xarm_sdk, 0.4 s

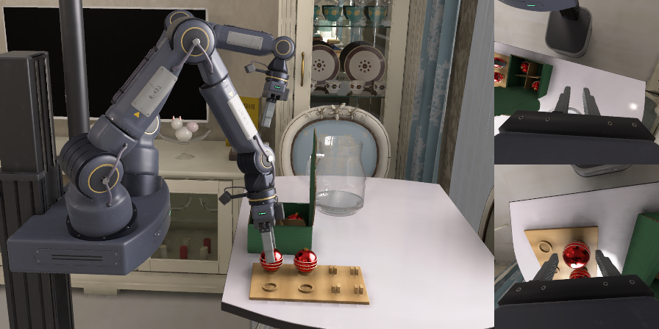R 447 -114 803, 18 -18 -97, 3 98 -18, 72. L 421 347 1012, -21 -22 -95, -17 97 -18, 24. Base. Camera 451 -1414 1413, -5 96 -29, 100 5 1
right.set_servo_cartesian([446.6, -113.5, 803.5, -169.6, 10.5, 179.9])
right.set_gripper_position(557)
left.set_servo_cartesian([420.8, 346.7, 1011.7, -169.1, -14.0, -172.8])
left.set_gripper_position(183)
base.move(0.0, 0.0, 0.0)

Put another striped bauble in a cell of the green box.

right.set_servo_cartesian([447.6, -113.6, 803.0, -169.6, 10.4, 179.9])
right.set_gripper_position(388)
left.set_servo_cartesian([421.0, 346.7, 1011.7, -169.1, -14.0, -172.8])
